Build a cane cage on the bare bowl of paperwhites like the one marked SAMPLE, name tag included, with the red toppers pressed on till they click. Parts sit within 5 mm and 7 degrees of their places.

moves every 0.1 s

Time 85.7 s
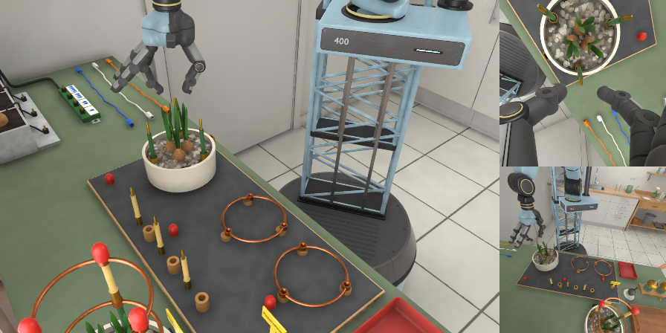C538 R456615475495600496401494487045t500464676i530623658m500533678r470625657e529458496

R510463473501508499500t500487500m500512500
R515474460501509499500t500487500i500503497m500512500
R519486451501510499500t500487500i500504496m500512500r500503497
R521494448500510500500t500491500m500509500r500503497
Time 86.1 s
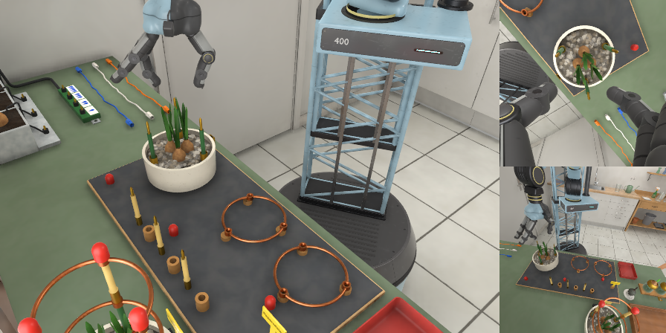C538 R464605455495600497400495502076t500449676i530622660m500548678r470621660e543454490

R521501448500510499500t500496500e508503480
R520504448500511499500i500503497
R519507449500512499500
R521509449500512500500r500503497
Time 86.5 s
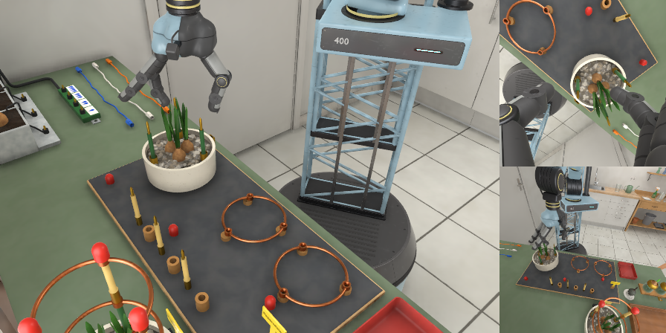C538 R472607436496600499402496518079t500448676i530621660m500550678r470620661e545457482

R520512450500511500500
R520514450499511499500
R519515450499512499500i500503497r500503497
R519515451499512499500
